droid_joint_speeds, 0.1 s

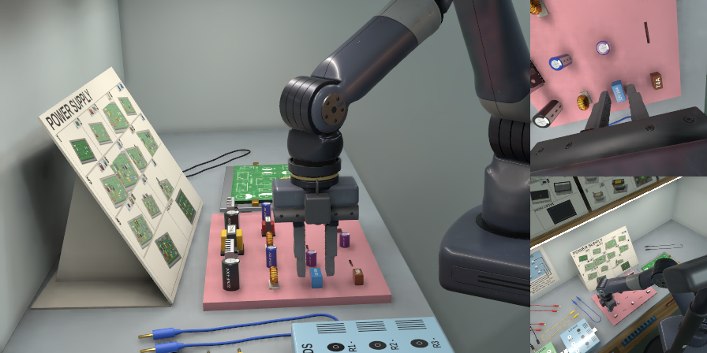R joints -69 40 79 0 61 126, 235 460 39, 0 0 -100, -84 -55 0, 28. Torso joints 455. Camera -205 1293 453, 50 -81 -29, -85 -52 -3

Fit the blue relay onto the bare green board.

[0.00, 0.04, 0.01, 0.00, -0.04, 0.00, 0.75, 0.000]
